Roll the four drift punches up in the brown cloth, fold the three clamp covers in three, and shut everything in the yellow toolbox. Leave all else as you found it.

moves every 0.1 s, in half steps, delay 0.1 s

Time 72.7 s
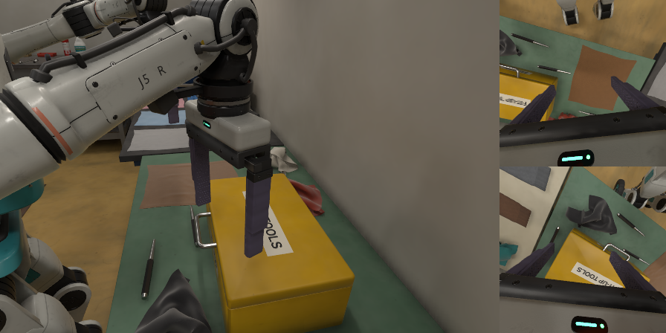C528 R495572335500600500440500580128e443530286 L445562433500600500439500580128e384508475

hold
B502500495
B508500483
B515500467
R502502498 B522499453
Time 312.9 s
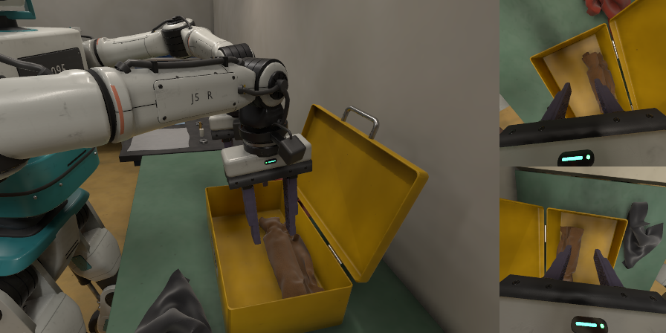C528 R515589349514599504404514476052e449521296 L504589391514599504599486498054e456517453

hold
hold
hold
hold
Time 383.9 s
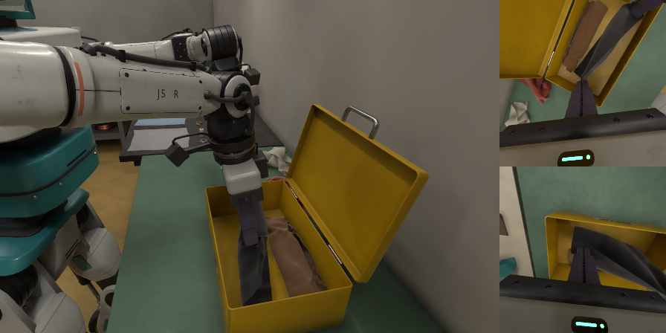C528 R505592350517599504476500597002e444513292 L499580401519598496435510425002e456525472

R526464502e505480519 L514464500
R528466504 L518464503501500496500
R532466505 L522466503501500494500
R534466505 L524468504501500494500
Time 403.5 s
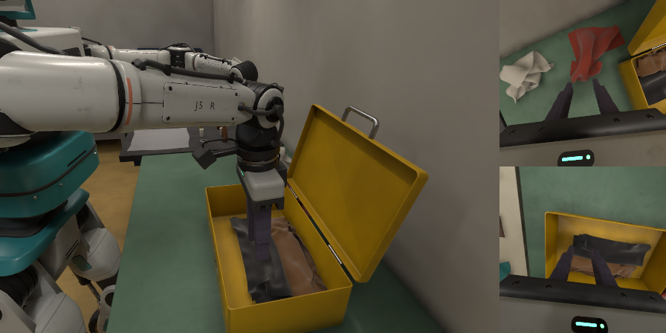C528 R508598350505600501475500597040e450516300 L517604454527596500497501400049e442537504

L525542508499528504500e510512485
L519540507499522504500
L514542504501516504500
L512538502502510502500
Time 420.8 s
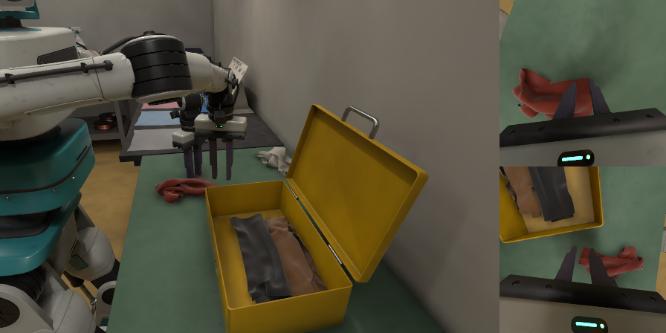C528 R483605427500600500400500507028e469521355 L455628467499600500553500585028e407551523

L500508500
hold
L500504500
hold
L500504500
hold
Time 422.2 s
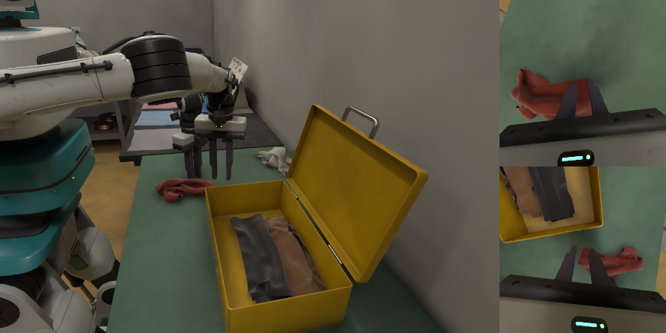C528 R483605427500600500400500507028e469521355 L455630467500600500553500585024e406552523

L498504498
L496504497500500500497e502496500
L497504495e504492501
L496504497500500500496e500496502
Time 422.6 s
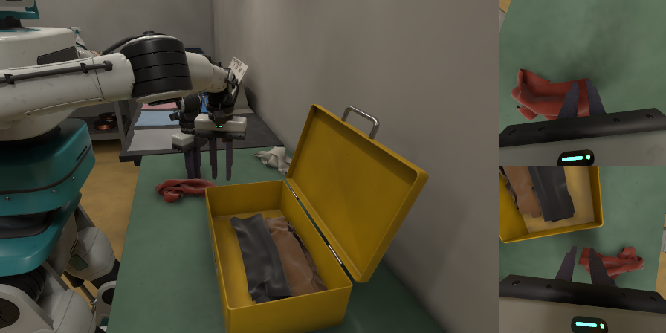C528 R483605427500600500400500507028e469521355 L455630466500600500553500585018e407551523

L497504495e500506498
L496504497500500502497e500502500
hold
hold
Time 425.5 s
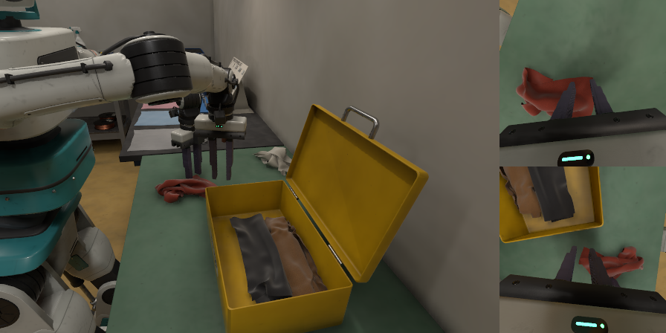C528 R483605427500600500400500507028e469521355 L455627466500600500553500585033e407549523

L500514500
L500510500
L500506500
L500504500
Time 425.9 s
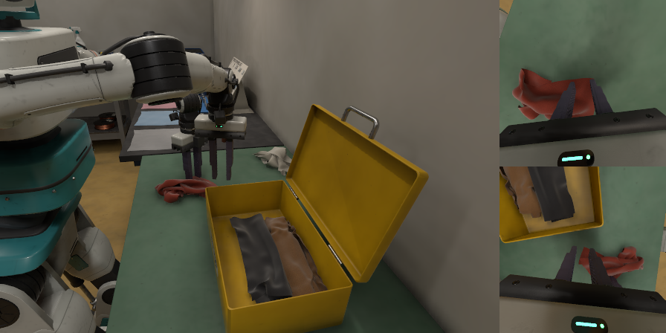C528 R483605427500600500400500507028e469521355 L455630466500600500553500585033e407551523

L500506502
hold
hold
L500506502500500500497
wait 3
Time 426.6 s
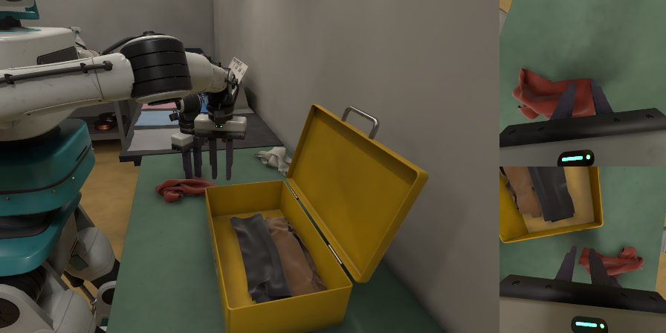C528 R483605427500600500400500507028e469521355 L455630466500600500553500585031e407551523

hold
hold
L500506500500500500497
L500506500500500500497
L500506500500500502497
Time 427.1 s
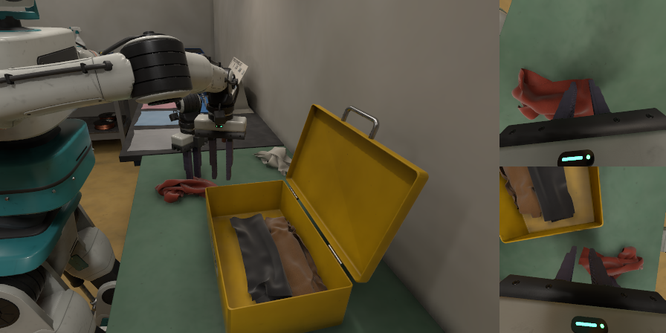C528 R483605427500600500400500507028e469521355 L455630466500600500553500585028e407551523

hold
L500506502500500500497
hold
hold
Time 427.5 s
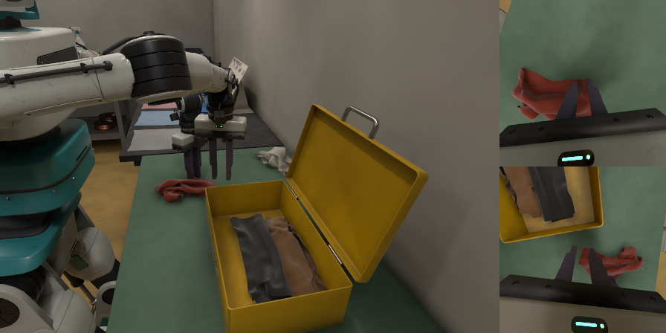C528 R483605427500600500400500507028e469521355 L455630466500600500553500585022e407551523

L498506500500500500497
hold
hold
L498506500500500500497
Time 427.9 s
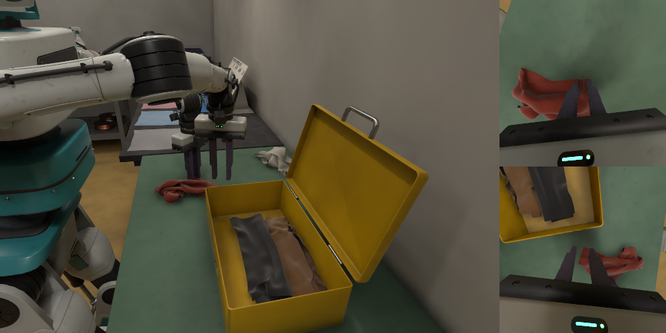C528 R483605427500600500400500507028e469521355 L455630466500600500553500585019e407551523

hold
hold
L498506502500500502497
hold
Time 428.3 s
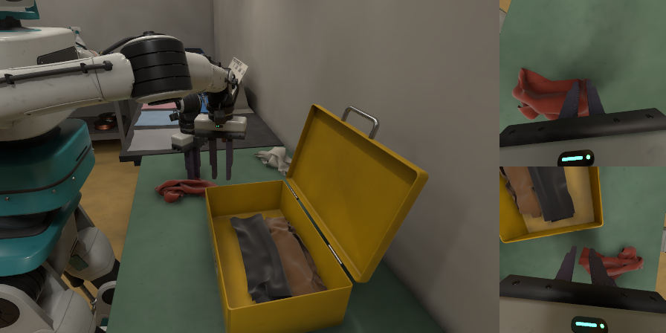C528 R483605427500600500400500507028e469521355 L455630466500600500553500585013e407551523

hold
hold
L498506502500500500493
L498506502500500500493
L498506502500500500495
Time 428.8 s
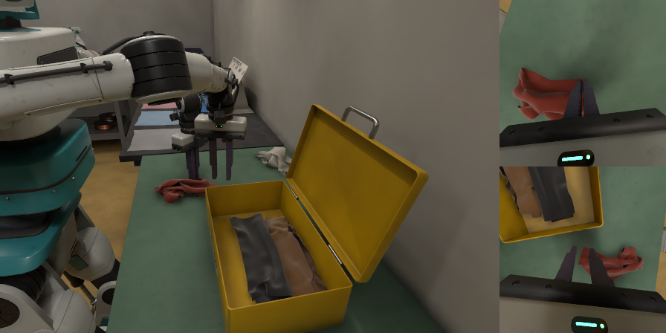C528 R483605427500600500400500507028e469521355 L455630466500600500553500585004e407551523

hold
hold
hold
hold
hold
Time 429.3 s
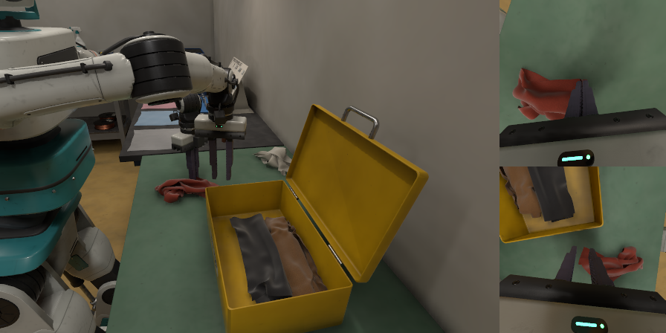C528 R483605427500600500400500507028e469521355 L455630466500600500553500585002e406551523

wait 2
L500500502
R500504502 L499494504502502502500
R499506504 L501486508500506500500
R499506506500500500503 L502480510500510500500
R499508508 L504484515500514500500
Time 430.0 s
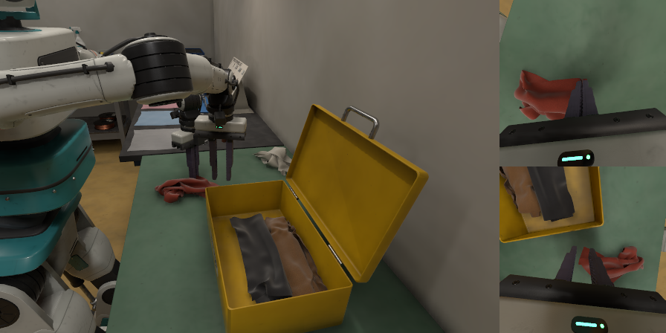C528 R483606428500600500400500507028e469521356 L455628467500600500556500583002e406550523

R497512508 L505492521500518500500
R496514510 L506496527500522500500
R496514512 L508496530500526500500
R494516511 L509496534500528500500
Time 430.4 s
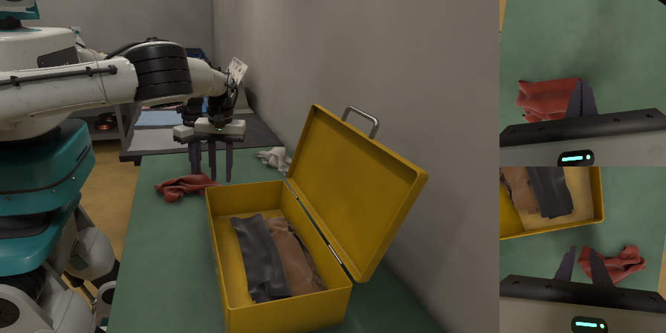C528 R483608430500600500400500507031e469523358 L456626472500600500568500573002e404548525

R494516511500502500500 L510496538500530500500
R494518513 L512496542500532500500
R492520515500504498500 L513498547502536500500
R491520517 L515498547500536498500
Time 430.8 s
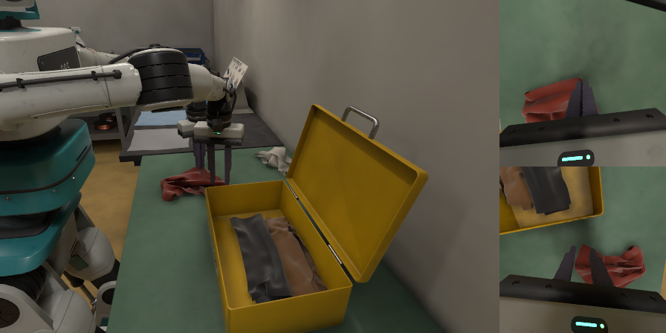C528 R481612433500600500400500508031e469525361 L458625481500600500584501555002e401546527

R492518515500502500500 L513500545500532498500
R494514511 L511500536502528500500
R497510508 L508500526502520500500
R499506504 L504500515500510500500
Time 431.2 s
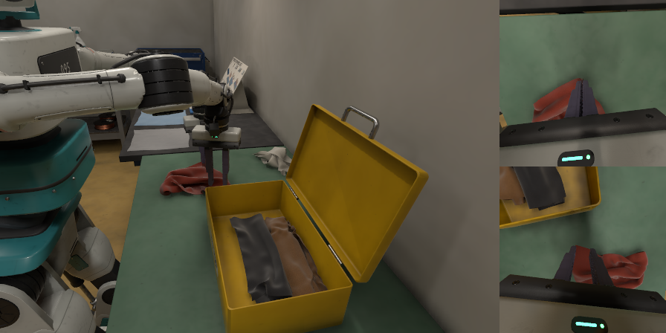C528 R479616436500600500400500510031e468528364 L461625490500600500594500534002e398545528

hold
hold
hold
hold
R503508509
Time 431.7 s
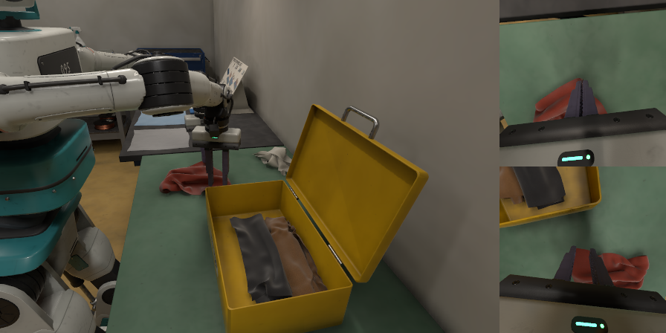C528 R479616436500600500400500510031e468528365 L461625491500600500595500531002e397545529

R505518517500496500503
R507528523500494500500
R506534525500494500500
R505532519500494500500e489516529
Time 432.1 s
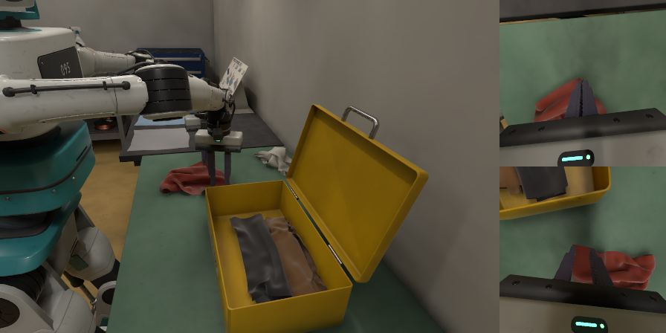C528 R481621440500600500400500507031e466532368 L461625491500600500595500532002e397545529

R504528511e493512517 Le502492500
R503524507
R501524504
R502518500500498498500
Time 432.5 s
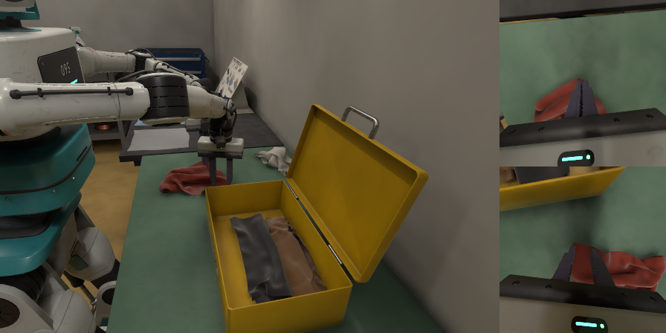C528 R481627442500600500400500505034e464536373 L461624491500600500595500532002e398544529

R500510500
R500508500
R500506500
R500504500
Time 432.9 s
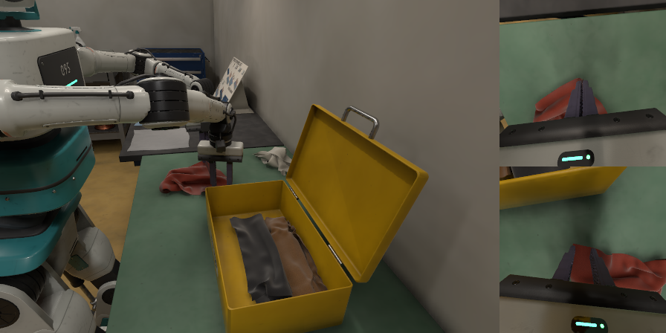C528 R481630442500600500400500504034e464538373 L461625491500600500595500532002e398544529

R500506500
hold
hold
R500506500500500500497
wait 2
R500506500500500500497
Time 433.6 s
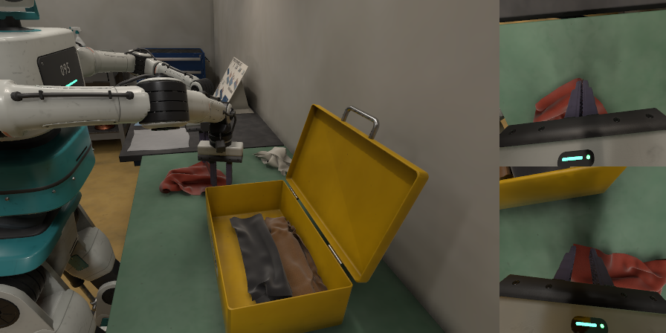C528 R481630442500600500400500504031e464538373 L461625491500600500595500532002e398544529

hold
hold
R500506500500500500497
hold
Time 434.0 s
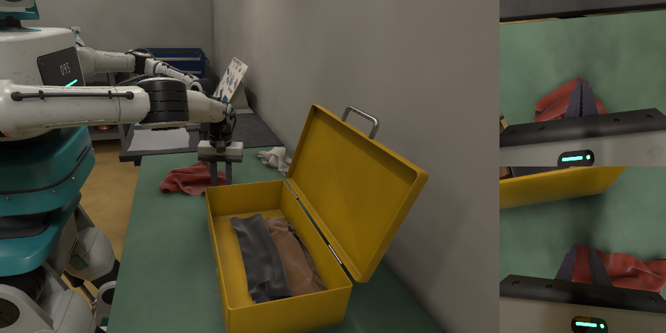C528 R481630442500600500400500504026e464538373 L461625491500600500595500532002e398544529

R500506500500500500497
hold
R500506498500500500497
hold
